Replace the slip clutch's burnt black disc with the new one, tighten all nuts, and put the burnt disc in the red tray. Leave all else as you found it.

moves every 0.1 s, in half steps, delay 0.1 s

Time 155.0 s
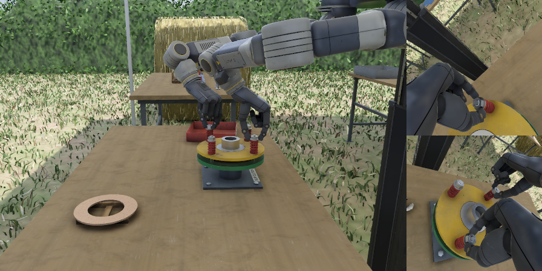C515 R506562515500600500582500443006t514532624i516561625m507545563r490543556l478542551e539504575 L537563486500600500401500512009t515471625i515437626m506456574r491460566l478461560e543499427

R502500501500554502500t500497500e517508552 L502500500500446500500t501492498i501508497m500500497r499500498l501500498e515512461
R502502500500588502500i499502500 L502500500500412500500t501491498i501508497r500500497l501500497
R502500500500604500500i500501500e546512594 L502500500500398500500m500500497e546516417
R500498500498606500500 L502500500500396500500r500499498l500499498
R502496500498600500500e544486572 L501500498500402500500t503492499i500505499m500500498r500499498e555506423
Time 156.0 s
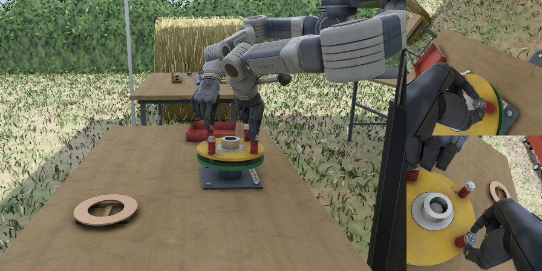C515 R506563515500600501459501409012t514529624i515565624m507545563r490543556l478542551e552488603 L537562486500600500469500405006t514469625i516440625m507456569r490459562l479460556e563501396

R502498501498550500500 L504502499500452500500e522480480
R504498499500550500500e488472478 L504502499500452500500t504493498i501506498e515458484
R504500499500550500500i500499501 L504502499498452500500
R500500500498550500500 L504502501498452500500
R500498500498552500500i501498500e486526487 L504502501500450500500e504476493
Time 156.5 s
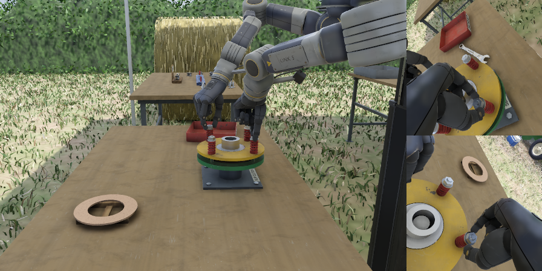C515 R506562515500600501423500437012t514529624i515566625m507545563r490543556l478542551e550477598 L537562486500600500515500401005t514468624i515439625m507456569r490459562l479460556e568493391

R502498500500556500500 L506502501500446500500
R502498500500562500500e475522465 L506502501500440500500e517566492
R502498500500564500500 L506502501500438500500
R502498500500574500500e469522440 L506502501498426500500
R502500500500588500500 L504502501498414500500
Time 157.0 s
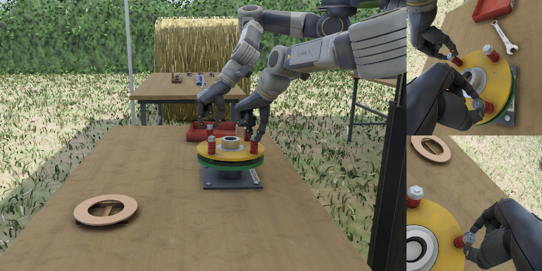C515 R506562515500600500401500487011t514529624i516565625m507545563r490543556l478542551e545483592 L537562486501600500563500422005t514468624i515439625m507456569r490459562l479460556e572500389

R500500502500596500500e465530416 L502502501498404500500
R502498501500602500500i499501500m500499502r500499501l500499501 L502502501498398500500
R504500501502582500500t501499500m500499505r500498503e481526429 L504502501499418502500
R504502501502538500500t501498500i500502500m500498507r500498506l501498505 L504502501498460500500
R502498501500510500500m500499507r500500505l501499504
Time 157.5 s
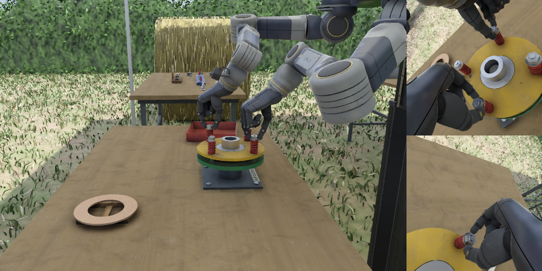C515 R506562515500600500424500565011t514528624i515565625m507544565r490541557l478541552e537491571 L537562486500600501600500495005t515467624i516439625m507456569r490459562l479460556e562520406

Ri500501500r500500503 L505502503498498500500
Rt500499501m499501503r500500502l500500502
Rm499500502r500500502
Rm500500502r500500502l500500502
Rt501505500i500497500m500500502r500499503l501499503 Lt502496499i500505499
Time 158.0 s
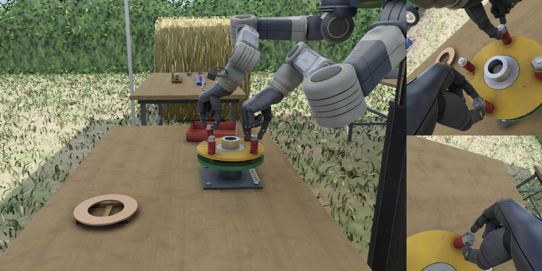C515 R506562515500600500427500569014t514526625i515567625m506543573r490541563l478540557e537491570 L537562486499600500600501500005t516467624i516439625m507456569r490459562l479460556e561521408

R502500501500496500500t501506500 Lt501499500i500502500
R502500500500492500500t501506500i500496501 Lt500501500i500499500
R500500500500490500500t500505500i500496501 L502502501500508498500t500502500i500498500
R500500502500480500500t500503499i500498499 L502502501500520498500t500503500i500497500
R500500502500446500500t501508497i501493497m500500498r500501498l500501499e510480543 L502502501498554500500t500504500i500497500
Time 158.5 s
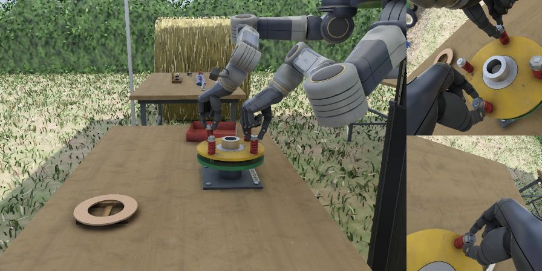C515 R506562514500600500423500563008t515531625i515564626m506543574r490540566l479539560e537491571 L537562486500600500600500496008t515469624i515436626m507456569r490459562l479460556e561521407

R502500501500414500500m500500497l500500498 L502500501498588500500i500497500
R503500503500406500500t501509498i501494499m500500497r500500497l500500498e530474579 L504500499500596500500i500498499
R502500501500408500500t499509498i500494499m500500497r500500497l500500498e533472576 L504500499502592500500e534412446
R502500501500418500500t499510498i501492498m500500497l501501498 L502498500502584500500
R500500502498430500500i501491497m500500497r500501498l501501498e529482553 L498496500502570500500e492406492
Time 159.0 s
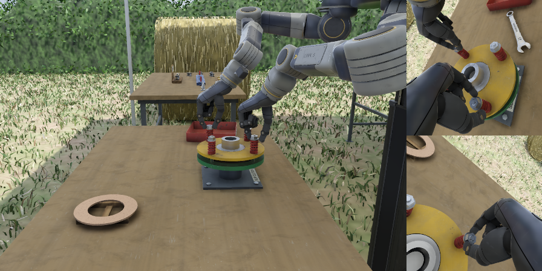C515 R506562514500600501400500492004t516534624i515563625m506543570r490540562l479539557e543484588 L538563486501600499568499427013t515473624i515433625m507456569r490459562l479460556e571505391

R500502502498438500500t500510497i502489497m500500497r500501498l500501498 L498498500502562500500m500500502r500500501l500500501
R503502503500440500500e521474526 L498498500500558502500t500501500r500500502l500500502
R502502501500446500500t500512496i502489497m500501498r500501498l500501498e513464509 L500498500500552502500m500500502l500501502e489500505
R502502501500454500500e508458498 L502498500502548500500m500500502r500500502l500501502e490514509
R502502501500456500500t500512496i502488496m500501499r500501498 L502498501502546500500m500500502r500500502
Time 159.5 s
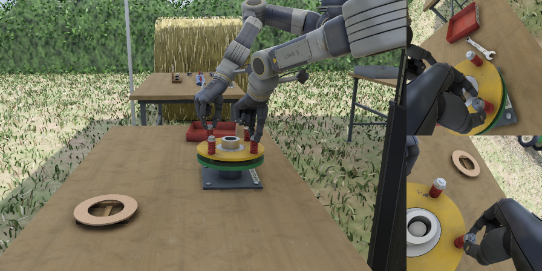C515 R506562515500600500420500440004t516534624i516562625m506544566r490542560l478541554e550477597 L537563486500600499519499402014t515473624i515432625m507456571r490459563l478461558e569491391

R502502501500456500500t500513496i502486495m500500499l500500499 L502498501500546500500m500500502l501500501
R500502502500456500500 L502500501500546500500r500500502
R500502502500454500500t500515495i502485495m500500498r500500498l500500499e508576533 L502500501500548500500m500500501e479524522
R502502501500452498500t500517495i502485495e512612540 L502500501500550500500
R502502501500450498500e510614522 L500500502500550500500
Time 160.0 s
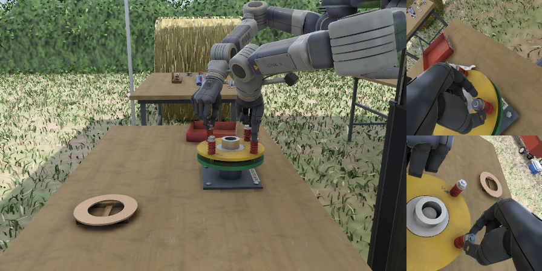C515 R506562514499600501452500412004t515534624i515561625m506545564r490542557l478541552e551479600 L537562486500600500474500403014t515473624i515432625m507456574r490460566l479461559e565498394

R502502501500444500500e504608501 L500500500498554500500
R502502500500428500500e496610476 L502500500498570500500e453504551
R502502500500412498500i503484494m500500499r500501499l500501499 L502500500500588500500
R502502501500400498500 L500500500500598500500e441492580
R502502500501396498500 L502500500500604500500
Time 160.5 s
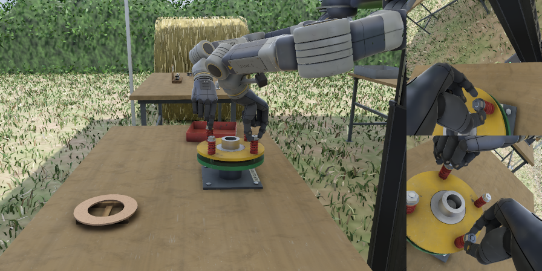C515 R506562515499600500518500402004t515535624i516562625m507545563r490543556l478542551e551506598 L537563486500600500419500441014t515473624i515432625m507456574r490459566l479461559e554501407

R502502500502394500500e448490395 L502498500500606500500e452486590
R504502499500398500500e454474394 L502498500500600500500
R504502499500434498500 L502500500498564500500
R504500499501474498500 L502500500498524500500
hold
